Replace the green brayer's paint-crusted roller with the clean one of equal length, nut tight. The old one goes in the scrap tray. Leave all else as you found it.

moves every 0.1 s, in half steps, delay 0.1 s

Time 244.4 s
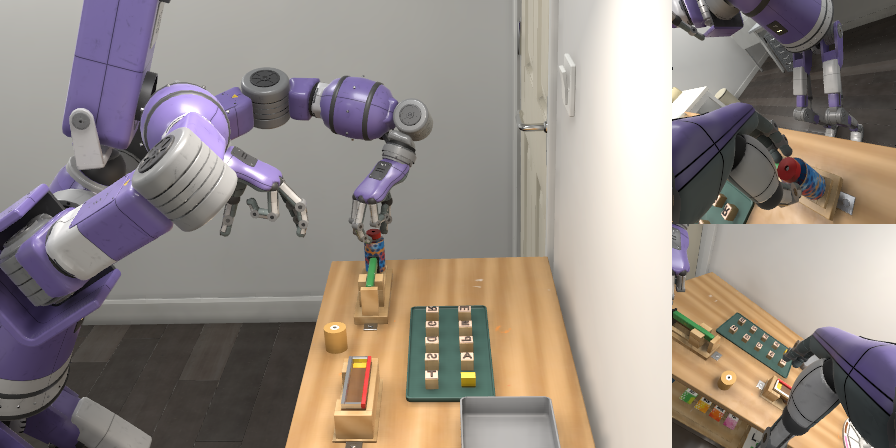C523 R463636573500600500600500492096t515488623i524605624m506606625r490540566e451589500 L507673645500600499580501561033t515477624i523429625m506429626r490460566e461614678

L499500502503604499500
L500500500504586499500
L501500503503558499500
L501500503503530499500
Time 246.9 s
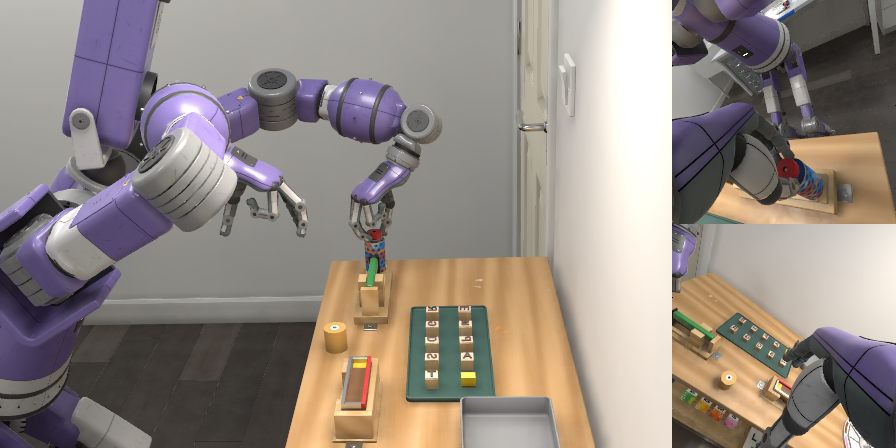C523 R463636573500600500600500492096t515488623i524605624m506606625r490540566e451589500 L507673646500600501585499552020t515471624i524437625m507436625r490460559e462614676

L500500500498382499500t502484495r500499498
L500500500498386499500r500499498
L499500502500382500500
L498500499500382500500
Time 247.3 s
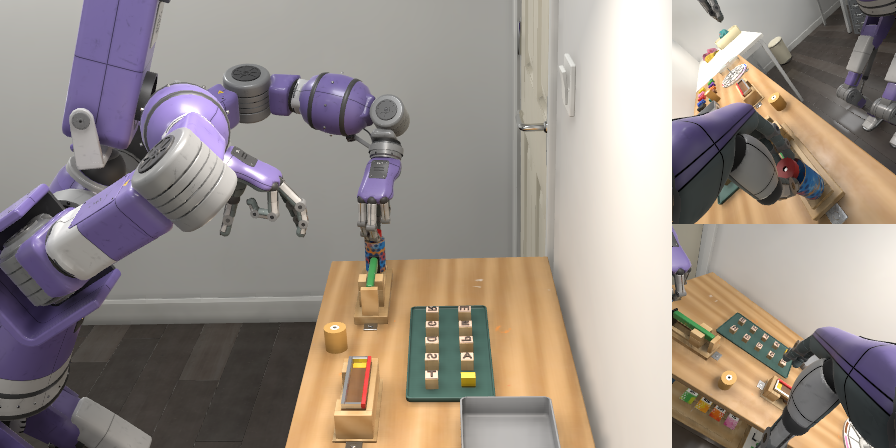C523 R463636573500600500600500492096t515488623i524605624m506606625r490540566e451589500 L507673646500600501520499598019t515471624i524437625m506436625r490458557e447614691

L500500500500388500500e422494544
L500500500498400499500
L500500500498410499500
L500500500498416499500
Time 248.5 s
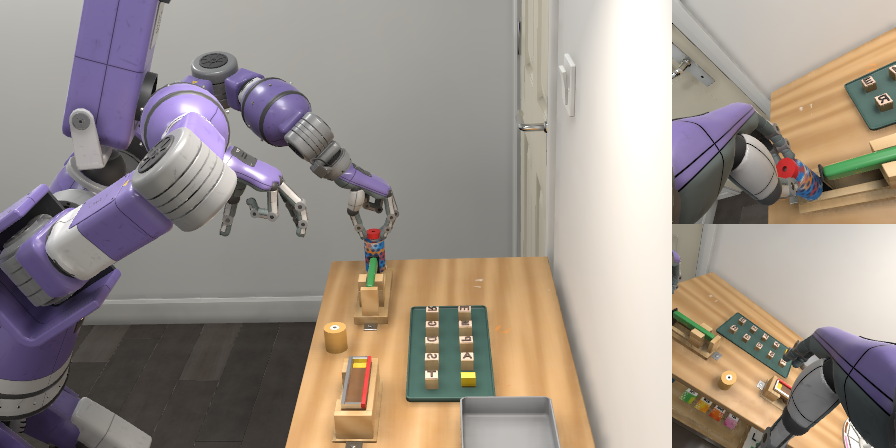C523 R463636573500600500600500492096t515488623i524605624m506606625r490540566e451589500 L506673646500600499403499474019t514471624i524437625m506436625r490458556e435607697

L502498501502380501500t504485496i498508498r500499500
L500500500502382501500e578478414
L501500498503382503500
L501500498501382503500
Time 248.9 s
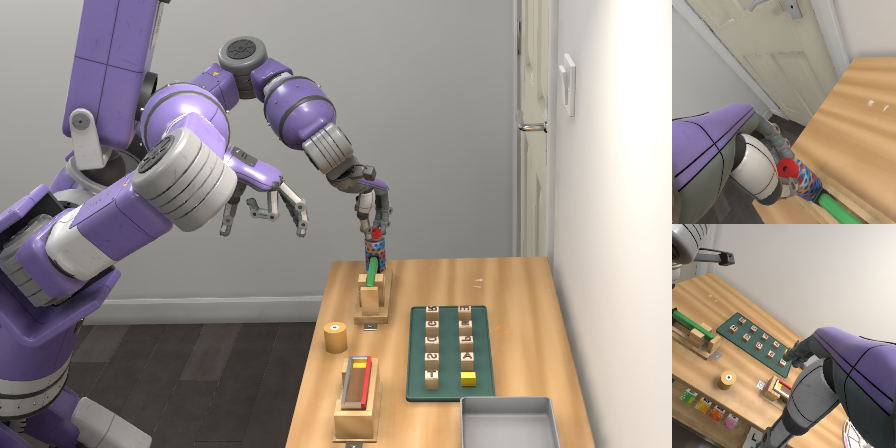C523 R463636573500600500600500492096t515488623i524605624m506606625r490540566e451589500 L507673646501600499454499411019t515471624i524436625m506437625r490457556e452599681

L499500497501390503500e549516441
L499500497501408503500e533512457
L499500497501436503500
L501500498500468500500
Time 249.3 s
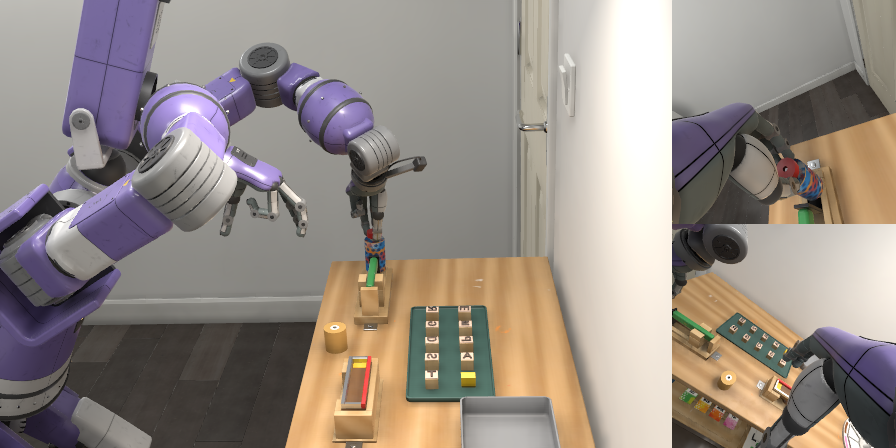C523 R463636573500600500600500492096t515488623i524605624m506606625r490540566e451589500 L507673646500600500528500404019t516471624i523436625m506437625r490457556e462601669

hold
hold
Lt501486496i499507497
Lt501494499i499503499m500503499
L500498500t500501500i500499500m500499500
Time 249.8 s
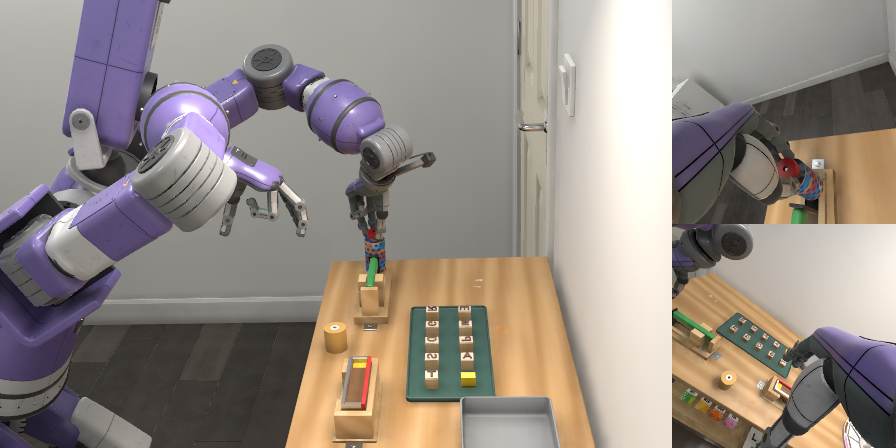C523 R463636573500600500600500492096t515488623i524605624m506606625r490540566e451589500 L507673646500600500541500409019t516471624i524436625m506437625r490457556e464601667

L500498500500504500500t500501500
L500498500500514500500t500502500i500498500m500498500
L502500501500528500500t500502500i500498500m500498500
L500500500500560500500t500504500i500496500m500496500
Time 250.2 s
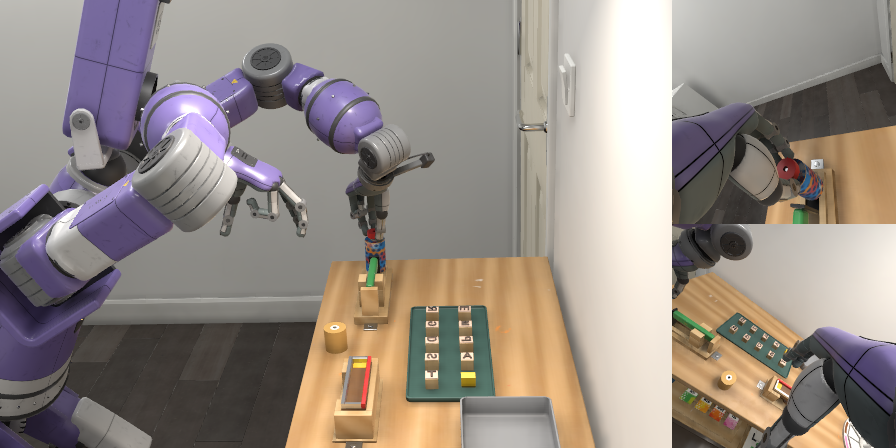C523 R463636573500600500600500492096t515488623i524605624m506606625r490540566e451589500 L507673646500600500535500406024t516473624i524434625m506434625r490457556e463600667

L500500500500590500500t500504500i500495500m500495500r500502504
L499498502500606500500r500501505
L499500502500608500500r500501506
L500500500500610500500m501499500r500501506
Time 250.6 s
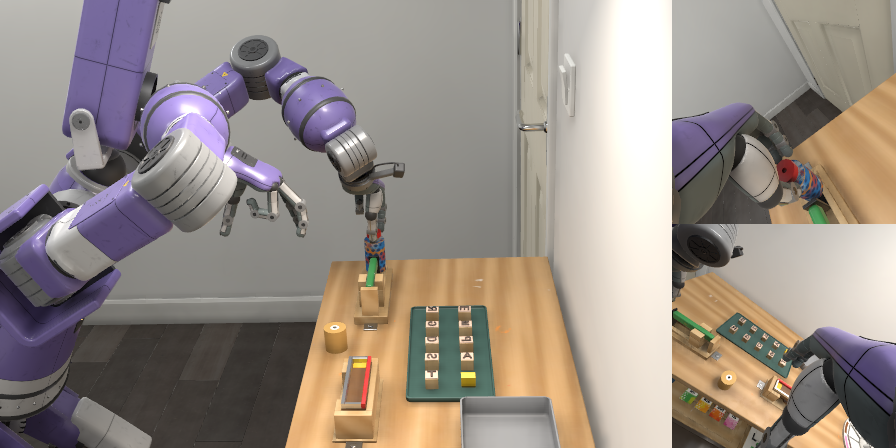C523 R463636573500600500600500492096t515488623i524605624m506606625r490540566e451589500 L507673646500600500473500404032t516477624i524429625m506429625r490458560e458598674

L500500500500612500500t499501500r500501505e429522585
L500500500498610499500
L497500501498610499500
L500500500500610500500
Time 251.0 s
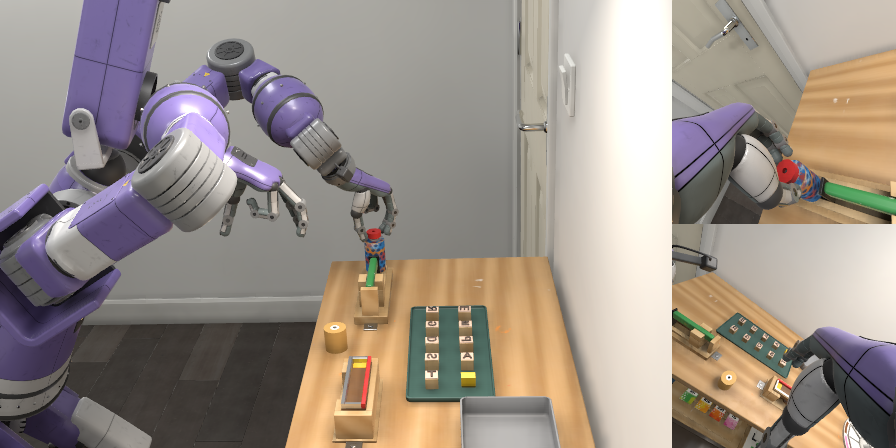C523 R463636573500600500600500492096t515488623i524605624m506606625r490540566e451589500 L507673646500600500413500451033t515478624i524429625m507429625r490459565e444601690

L500500500500608500500
L501500503498600499500
L501500503498594499500
L501500503498588499500r500501501
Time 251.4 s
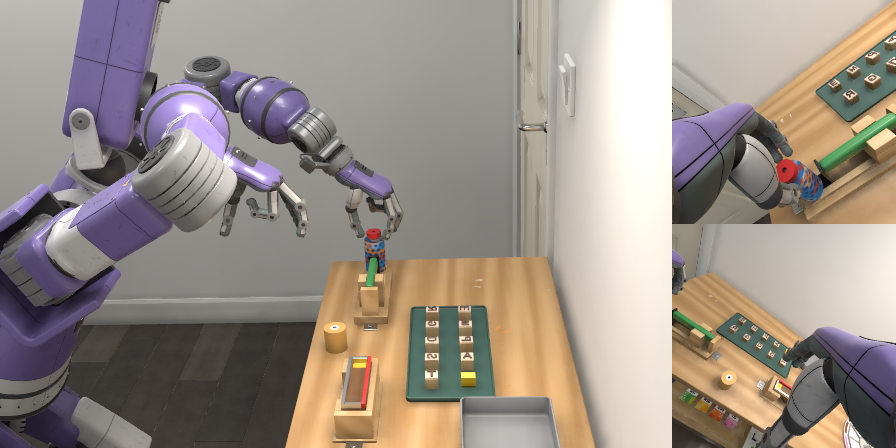C523 R463636573500600500600500492096t515488623i524605624m506606625r490540566e451589500 L506673646500600500403500523034t515478624i524429625m507429625r490459565e429610701

L502500501500584500500
L501500503500582500500
L502500501500588500500e531518490
L502500501500594500500
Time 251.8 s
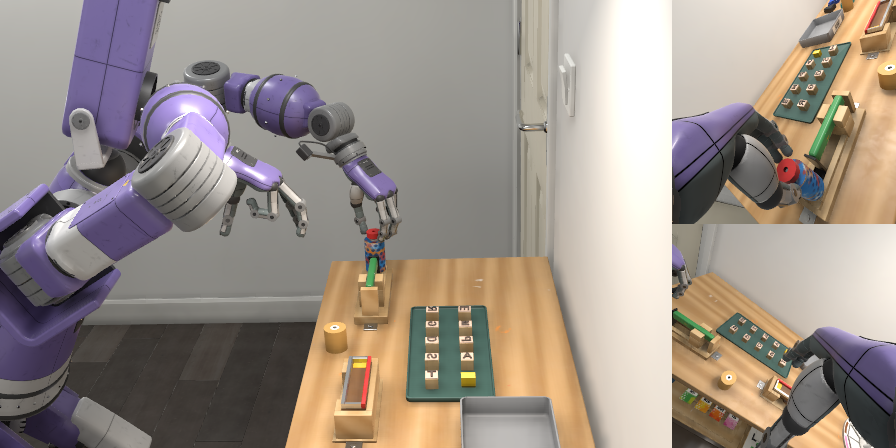C523 R463636573500600500600500492096t515488623i524605624m506606625r490540566e451589500 L507673646500600500432500573034t515478624i524429625m507429625r490460566e428613702

L500502500500600500500
L501498498500606500500
L499500497500610500500
L501500498500612500500
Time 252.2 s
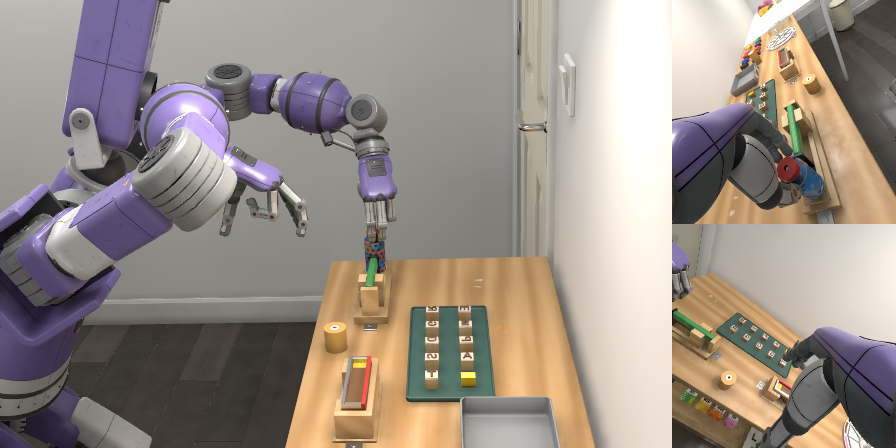C523 R463636573500600500600500492096t515488623i524605624m506606625r490540566e451589500 L507673646500600501497499600034t515478624i524429625m507429625r490460566e440614696

L501500498500610500500
L501500498500612500500
L500500500502612501500
L499502502502612501500
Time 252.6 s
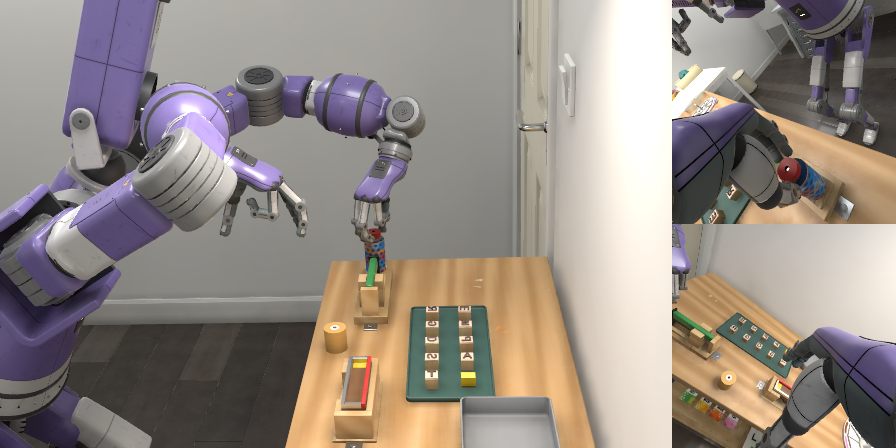C523 R463636573500600500600500492096t515488623i524605624m506606625r490540566e451589500 L507673646500600499567500574034t515478624i524429625m507429625r490460566e456613683

L500500500502614501500
L499500502503610499500
L499500502503600499500
L501500503503580499500
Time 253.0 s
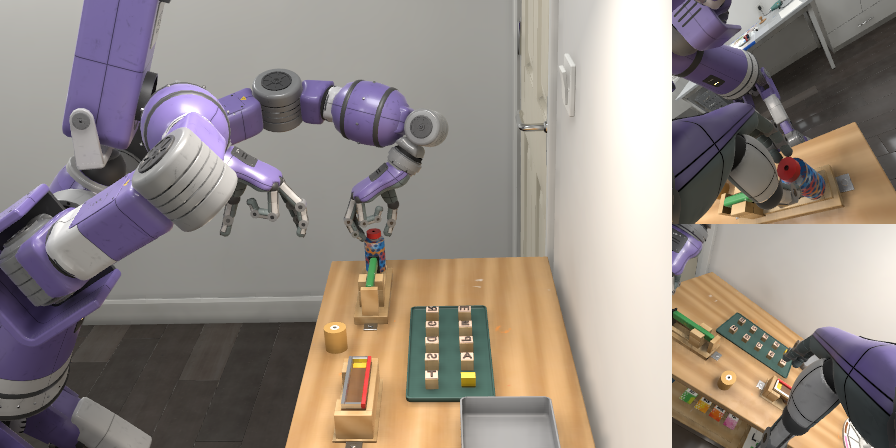C523 R463636573500600500600500492096t515488623i524605624m506606625r490540566e451589500 L507673645500600499600500505034t515478624i524429625m507429625r490460566e466613670

L502500501503554499500
L502500501503526499500
L500500500
L500500500500500500500
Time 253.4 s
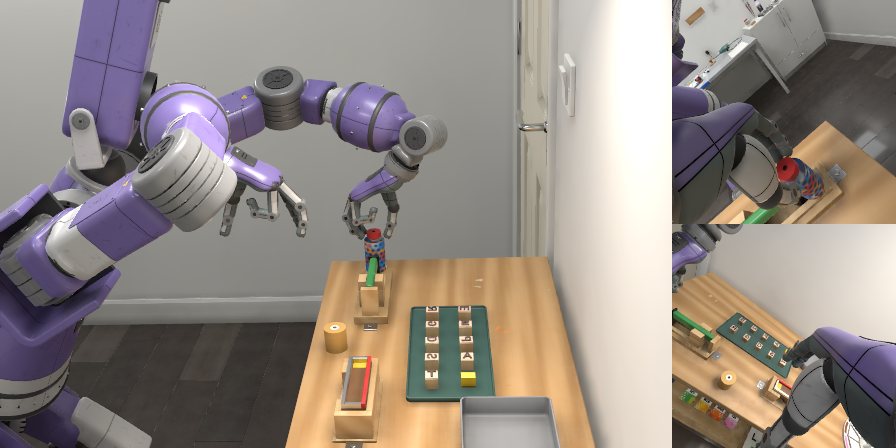C523 R463636573500600500600500492096t515488623i524605624m506606625r490540566e451589500 L507673646500600500596500472034t515478624i524429625m507429625r490460566e467611667

hold
Lt500495500i500505500m500505500
hold
Li500505500m500505500
Lt500496500i500505500m500506500
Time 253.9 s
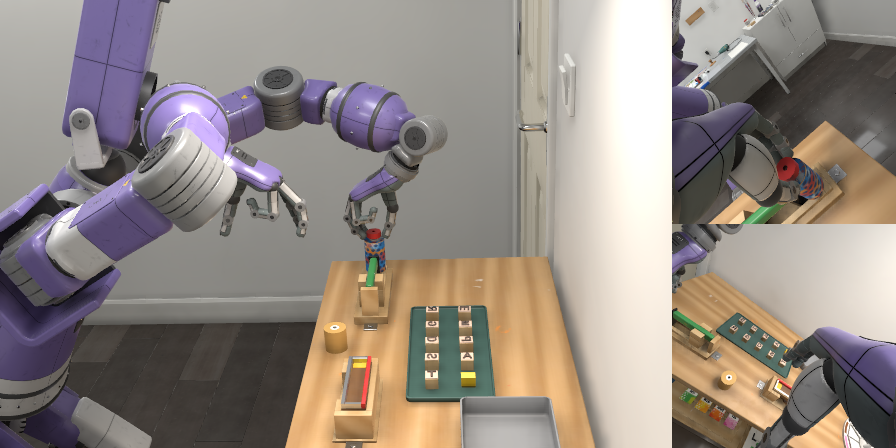C523 R463636573500600500600500492096t515488623i524605624m506606625r490540566e451589500 L507673646500600500596500473026t515474624i524433625m507433626r490460566e467611667

Lt500496500i500505500m500506500
Lt500501500i500501500m500506500
Lt501494498i500502499m499502498r500500499
Lt501487496i499505498m499504497r500500497
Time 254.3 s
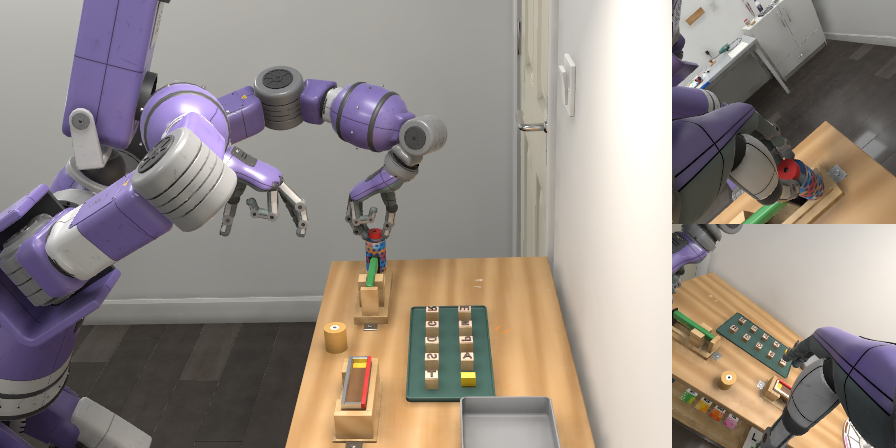C523 R463636573500600500600500492096t515488623i524605624m506606625r490540566e451589500 L507673646500600500596500473022t515474625i524436626m507437626r490460566e467611667

Lt501483496i499506498m499505497
Lt501489497m500504498r500500497
L500498500500490500500m500505498r500500497
L500498500500470500500r500500497
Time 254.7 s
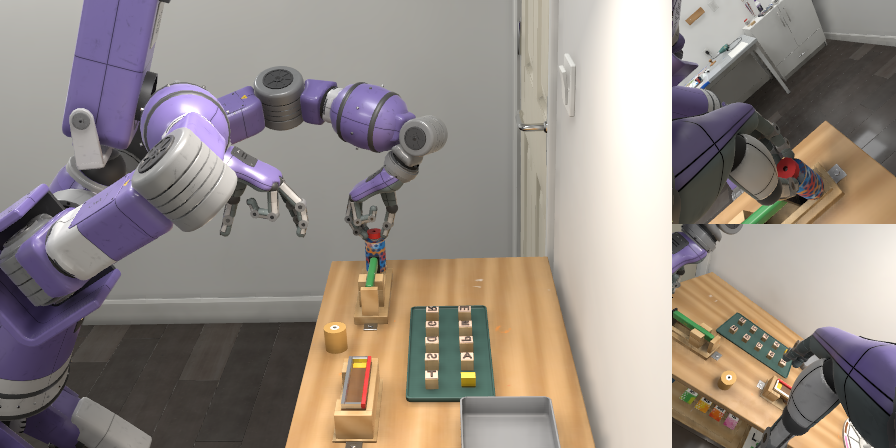C523 R463636573500600500600500492096t515488623i524605624m506606625r490540566e451589500 L507673646500600500596500473019t515471624i524435625m506437625r490460563e467611667

L500500500500442500500r500500497
L500500500500412500500
L500498500500392500500t502489497i499507498r500499497
L499498502500386500500
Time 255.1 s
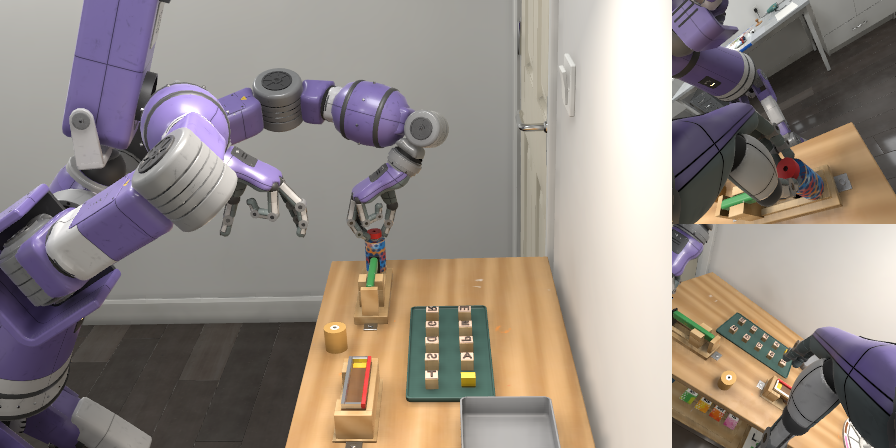C523 R463636573500600500600500492096t515488623i524605624m506606625r490540566e451589500 L507673646500600500598500520019t514471624i524436625m506437625r490460560e466613669

L499498502500382500500t502488497m500505498r500499498
L499498502498382499500t502487497i498508498m500506498r500499498
L500498500498382499500t503485496i498509498
L500498500500384500500m500507498r500499499
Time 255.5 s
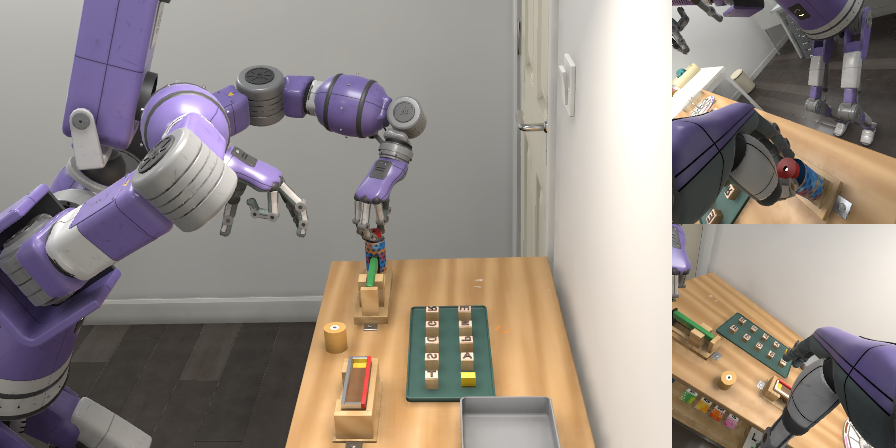C523 R463636573500600500600500492096t515488623i524605624m506606625r490540566e451589500 L507673646500600500552500585019t514471624i524436625m506437625r490459557e456613682

L500500500500382500500r500498499
L498498499501384498500
L498498499501388498500
L498500499499400497500
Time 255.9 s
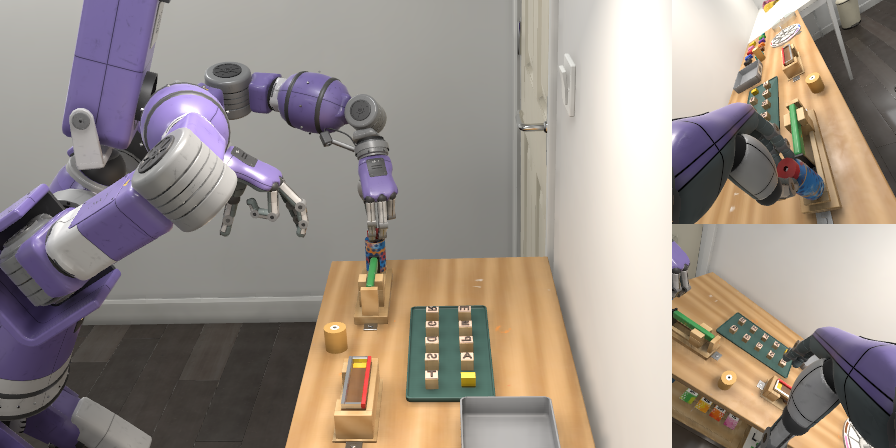C523 R463636573500600500600500492096t515488623i524605624m506606625r490540566e451589500 L507673646499600501473499596019t514471624i524436626m506437625r490457555e439613696

L500500500498408499500
L500500500500416500500
L501500498500416500500
L498500499500416500500
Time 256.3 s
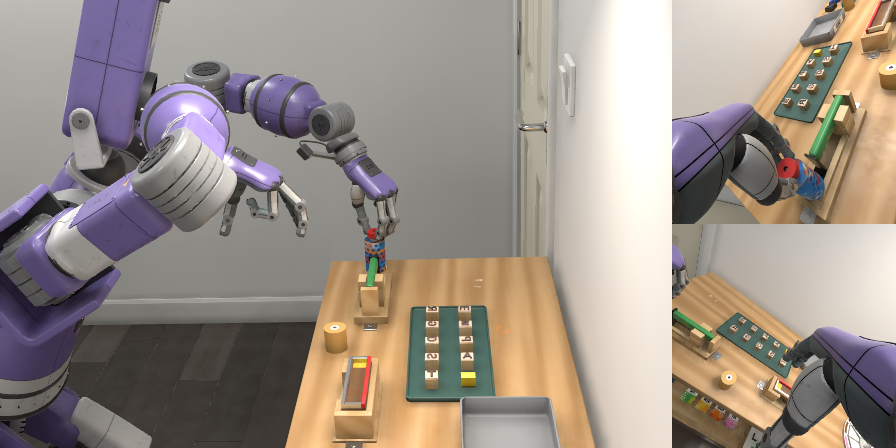C523 R463636573500600500600500492096t515488623i524605624m506606625r490540566e451589500 L507673646500600501422499562019t514471624i524436626m506437625r490457555e428613702

L498500499500412500500
L500498500500408500500e524488487
L503498499500404500500
L503500499500394500500e565462456
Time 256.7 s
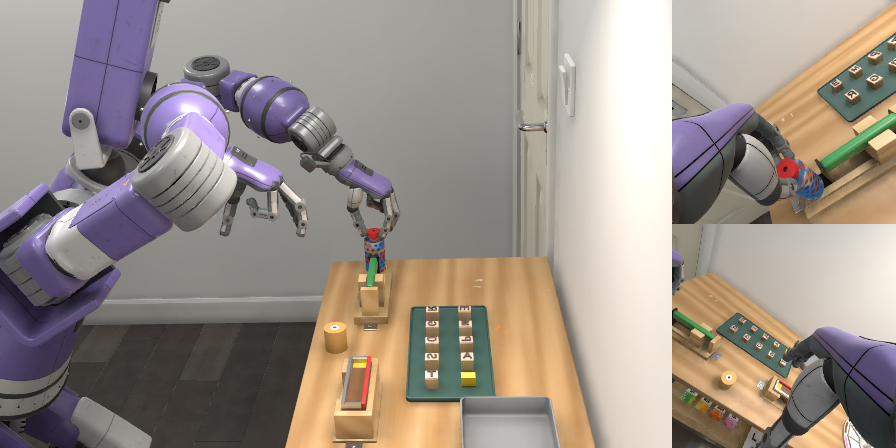C523 R463636573500600500600500492096t515488623i524605624m506606625r490540566e451589500 L506673646500600500400500505019t514471624i524436626m506437625r490457555e429610701

L503500499502384501500
L500500500502380501500
L500498500502380501500
L500500500502380501500e582474411
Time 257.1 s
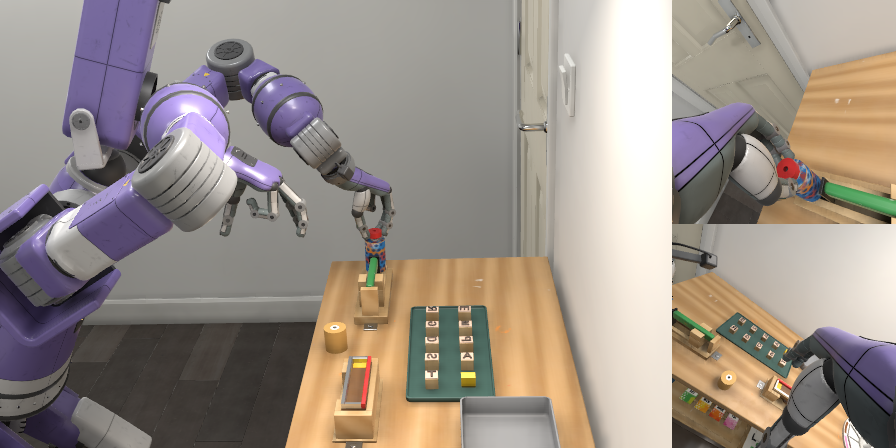C523 R463636573500600500600500492096t515488623i524605624m506606625r490540566e451589500 L507673646500600499426499433019t514471624i524436626m506437625r490457555e443601690

L501500498504380501500
L501500498501380503500
L499498497501392503500
L499500497501414503500e534516459
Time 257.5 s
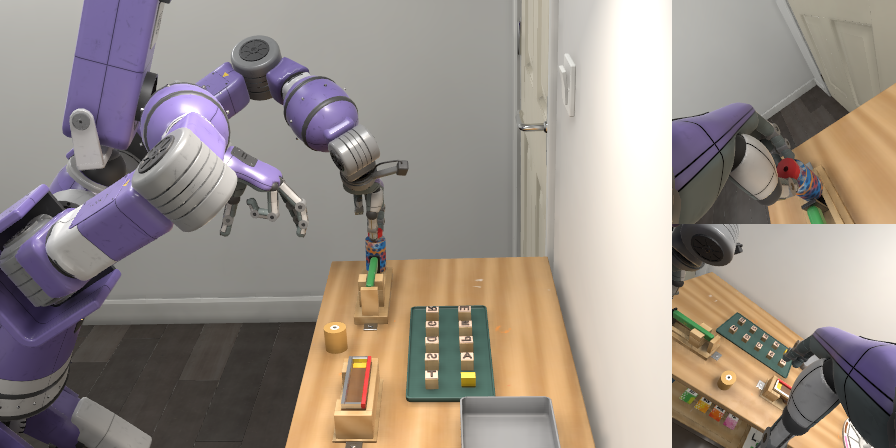C523 R463636572500600500600500492096t515488623i524605624m506606625r490540566e451589500 L507673646501600499499499400019t514471624i524436626m506437625r490457555e458598673

L499500497501444503500
L500500500500472500500t504485496i498510497
L500498500
hold
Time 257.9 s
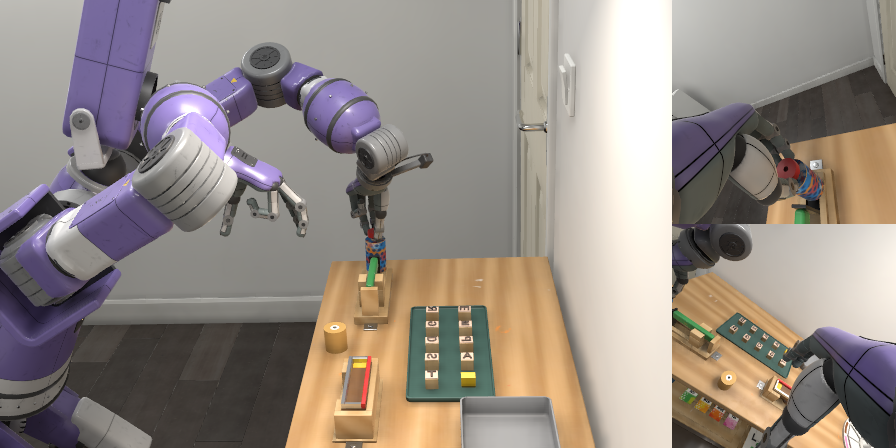C523 R463636573500600500600500492096t515488623i524605624m506606625r490540566e451589500 L507673646500600500533500406019t514471624i523436626m506437625r490457555e463600667

hold
Lt503487496i499508497m500504498
L500500500t501495499i500503499m500502499
Lt500501500i500499500m500499500
L500500500500504500500t500501500i500499500m500499500
L500500500500514500500t500502500i499498500m500498500
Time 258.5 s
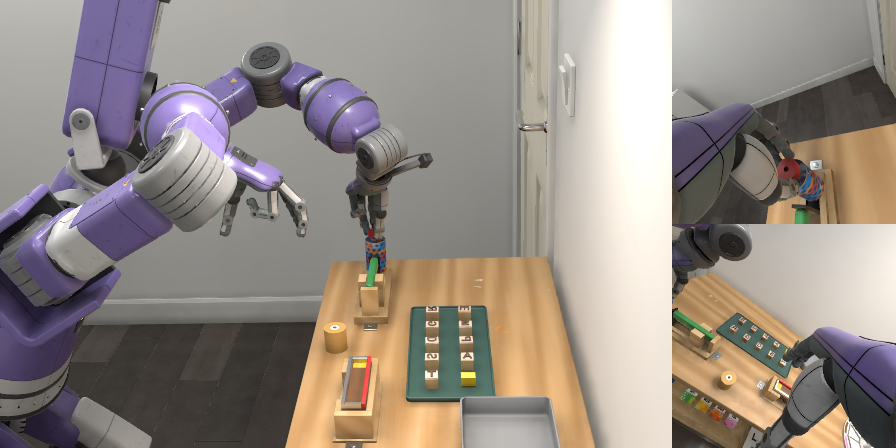C523 R463636573500600500600500492096t515488623i524605624m506606625r490540566e451589500 L507673646500600500533500406021t514473624i524435626m506437625r490457555e463600668

L501500498500528500500t500502500i500498500m500498500
L500500500500560500500t500505500i500494500m500493500r500501501
L500500500499592502500m500492500r500502505
L500500500499612502500m500494500r500503506e451496565
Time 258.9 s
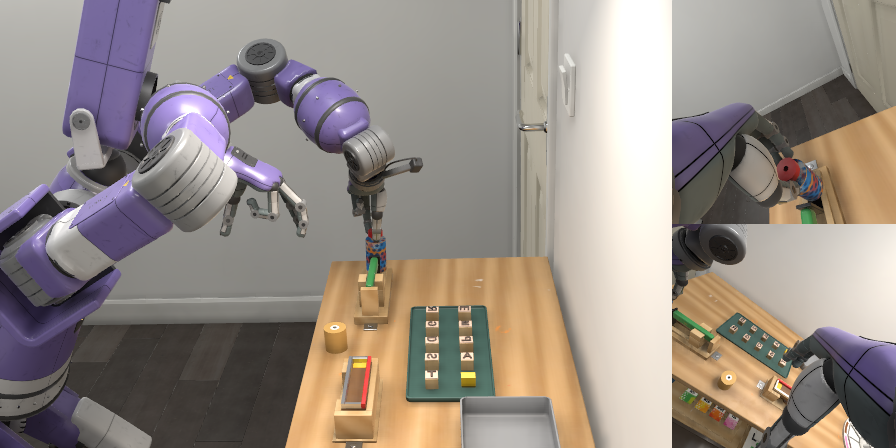C523 R463636572500600500600500492096t515488623i524605624m506606625r490540566e451589500 L507673646500600500502500400029t514476624i524431626m506432625r490457556e461599670

L500500500500612500500i500499500m500498500r500503507
L499500502498612499500r500501506
L500500500498614499500
L498500499500616500500
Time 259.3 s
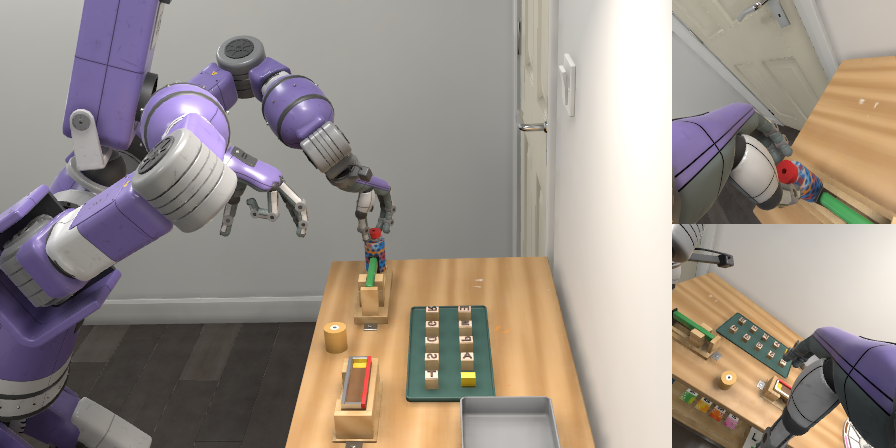C523 R463636573500600500600500492096t515488623i524605624m506606625r490540566e451589500 L507673646500600500430500429034t514478624i524428626m506428625r490460564e450599684

L498500499500614500500r500500501
L499500502500610500500
L501500503498602499500
L501502503498596499500
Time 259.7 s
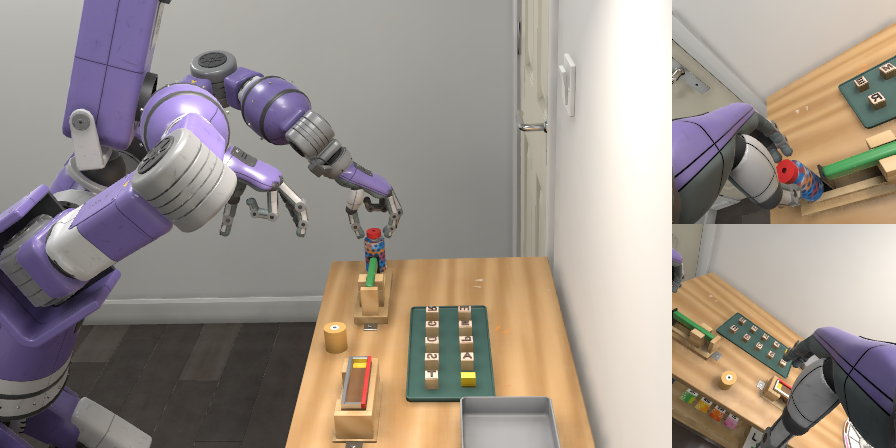C523 R463636573500600500600500492096t515488623i524605624m506606625r490540566e451589500 L507673645500600501400500499034t514478624i524428626m506428625r490460566e433608698

L501502503497588501500
L501500503500586500500
L502498501500584500500
L502500501500584500500e524516494
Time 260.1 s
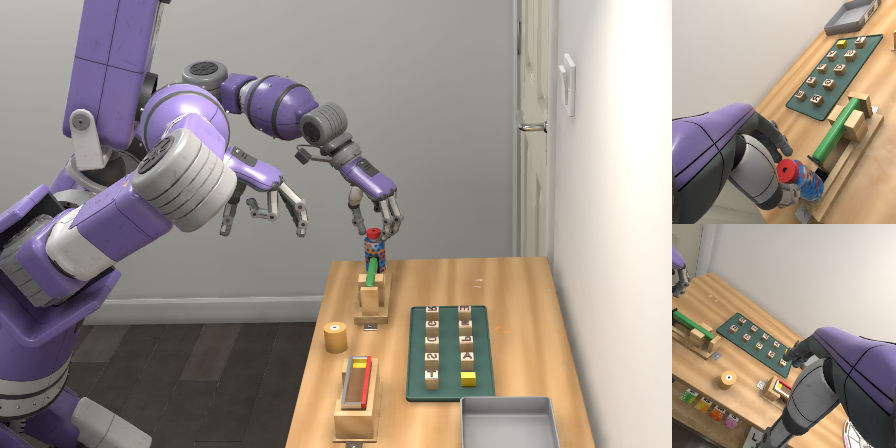C523 R463636573500600500600500492096t515488623i524605624m506606625r490540566e451589500 L507673646500600500419499559034t514478624i524428626m506428625r490460566e427613702

L502500501500588500500
L500502500498600499500
L501498498498606499500e569498461
L501500498500612500500
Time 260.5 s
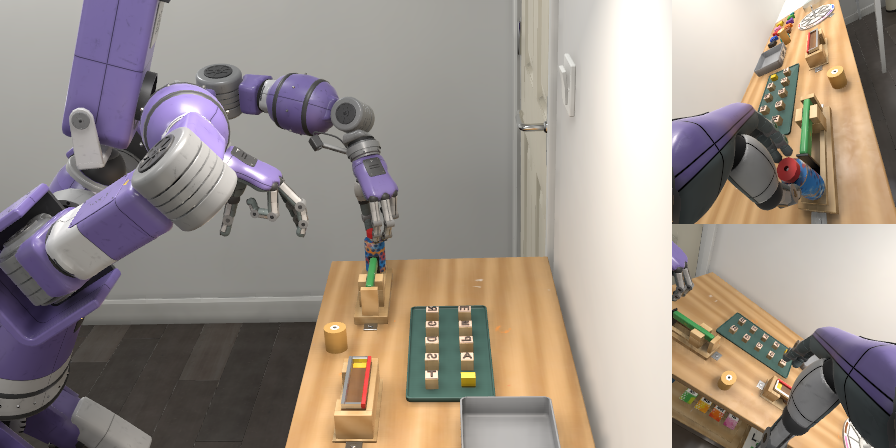C523 R463636573500600500600500492096t515488623i524605624m506606625r490540566e451589500 L507673646500600500471500596034t514478624i524428626m506428625r490460566e434614699

L501500498500614500500
L501500498500616500500
L501500498500616500500
L500500500502614501500
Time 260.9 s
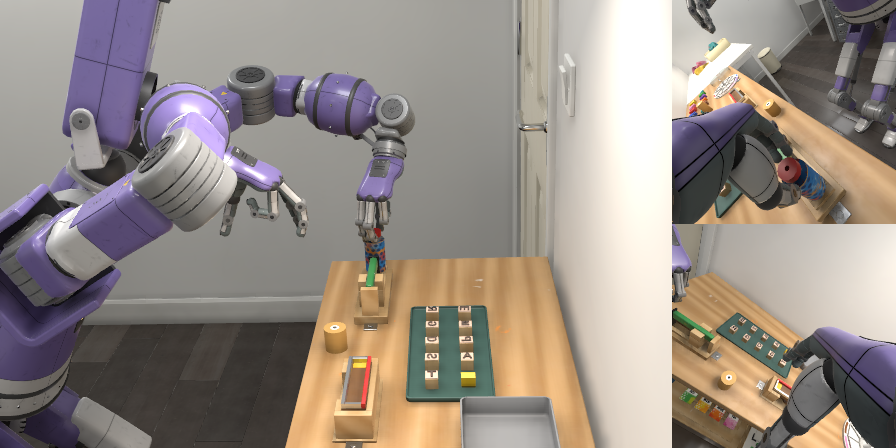C523 R463636573500600500600500492096t515488623i524605624m506606625r490540566e451589500 L507673646500600499547500588034t514478624i524428626m506428625r490460566e451614688

L500500500502610501500
L500500500502590501500
L499500502503562499500
L499500502503534499500
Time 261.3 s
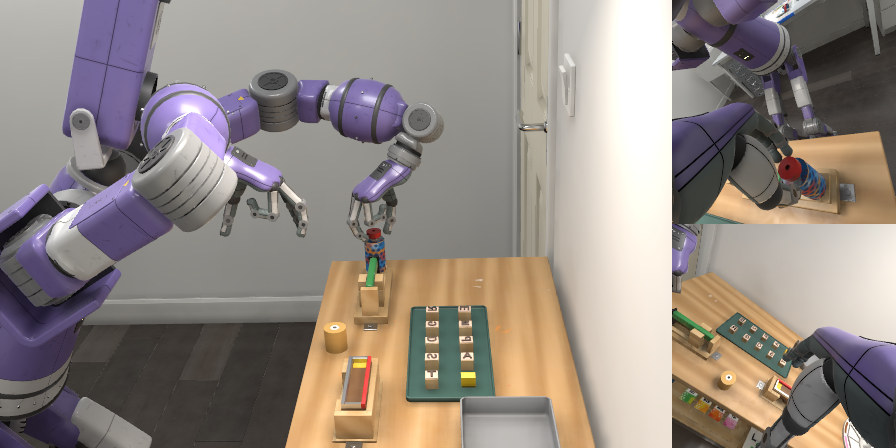C523 R463636573500600500600500492096t515488623i524605624m506606625r490540566e451589500 L507672645500600499593501536034t514478624i524428626m506428625r490460566e464614674

hold
hold
Lt501499500i500502500m500501500
Lt501496500i500506500m500505500
hold
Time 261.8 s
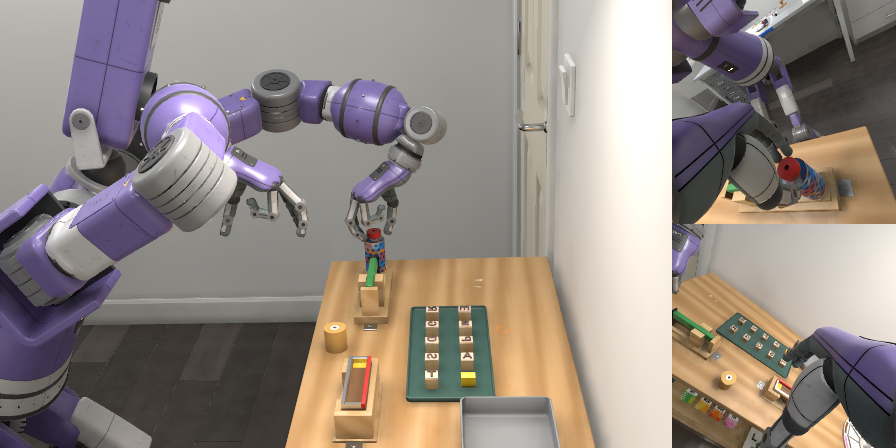C523 R463636573500600500600500492096t515488623i524605624m506606625r490540566e451589500 L507672645500600500596500528034t515478624i524429626m506428625r490460566e465614671

Lt500496500i500506500m500505500
Lt500496500i500506500m500505500
Li500506500m500505500
Lt500501500i500501499m500505500
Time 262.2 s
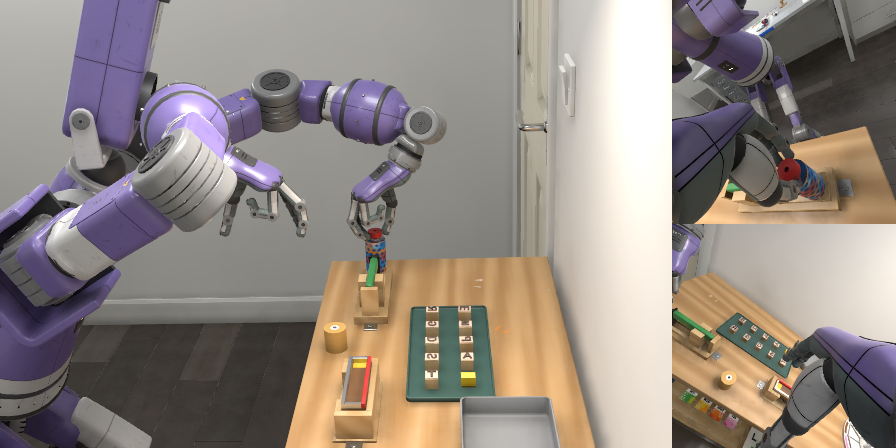C523 R463636573500600500600500492096t515488623i524605624m506606625r490540566e451589500 L507672645500600500596500528023t515474624i524435626m506434625r490460566e465613671

Lm500505500
Lm500505500
Lt501493499i499505499m500501499
Lt501487498i499508499m500503498r500500497
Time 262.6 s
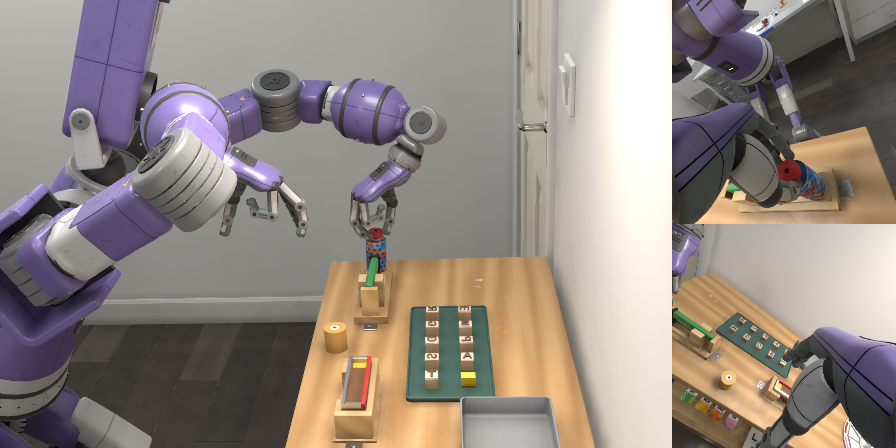C523 R463636573500600500600500492096t515488623i524605624m506606625r490540566e451589500 L507672645500600500596500528022t515475624i524436625m506439626r490460566e465613671

Lt501489498i499506499m500502498
Li499506499m500503498r500500497
L500502500500486500500t501489497i499507498m500505498r500500497
L500502500500466500500t501488497i499508498
